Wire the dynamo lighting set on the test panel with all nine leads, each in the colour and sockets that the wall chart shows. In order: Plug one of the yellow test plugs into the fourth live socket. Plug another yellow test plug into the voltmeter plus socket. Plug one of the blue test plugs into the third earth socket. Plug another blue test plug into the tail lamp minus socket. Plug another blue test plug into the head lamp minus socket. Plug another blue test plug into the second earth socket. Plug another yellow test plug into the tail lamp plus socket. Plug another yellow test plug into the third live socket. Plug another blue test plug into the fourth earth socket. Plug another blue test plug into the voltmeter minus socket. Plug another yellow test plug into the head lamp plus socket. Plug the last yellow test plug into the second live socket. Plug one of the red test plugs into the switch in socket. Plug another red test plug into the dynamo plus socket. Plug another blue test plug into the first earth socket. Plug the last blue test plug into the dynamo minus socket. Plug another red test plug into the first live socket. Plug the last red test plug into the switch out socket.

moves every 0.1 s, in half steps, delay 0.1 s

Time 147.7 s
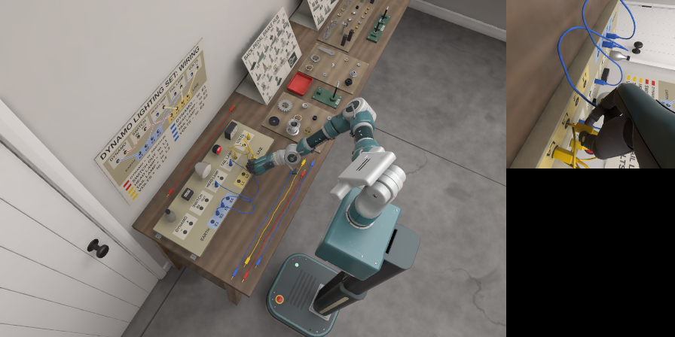C562 R506856445436557551437500422001t516536624i516559625m507545565r490542558l478541552e609770453

R504492491487500477500
R502494487484500472500
R499494489484500472500
R498494492486500476500t500507498
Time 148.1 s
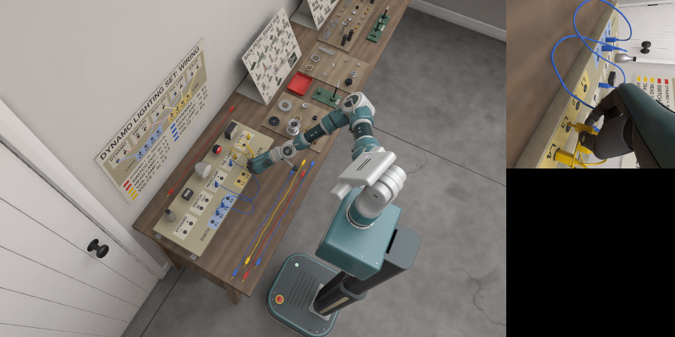C562 R508856444447572545438503422001t516536624i516559625m507545565r490542558l478541552e607765455

R500496496491500484500
hold
hold
hold
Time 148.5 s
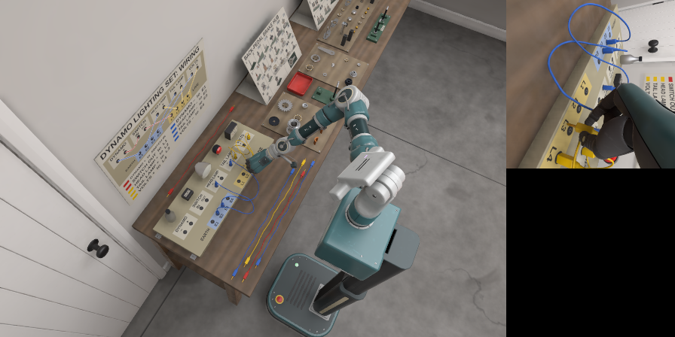C562 R508856443454579541438505421000t516536624i516559625m507545565r490542558l478541552e600757457

R495498503
R487498510
R484498511
R484498509
